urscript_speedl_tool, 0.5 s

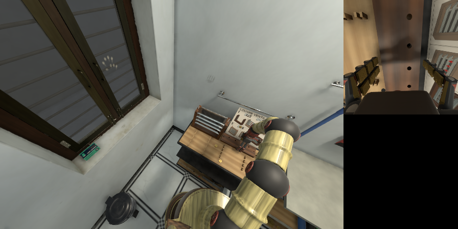R 639 1014 465, 0 100 0, 55 0 83, 118. Base. Camera 1058, 0 77 64, 100 0 0

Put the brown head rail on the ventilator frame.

speedl(in_tool([0.000, 0.000, 0.014, 0.00, 0.00, 0.00]), a=5)
rq_move(27)
set_base([0.000, 0.000, 0.000])
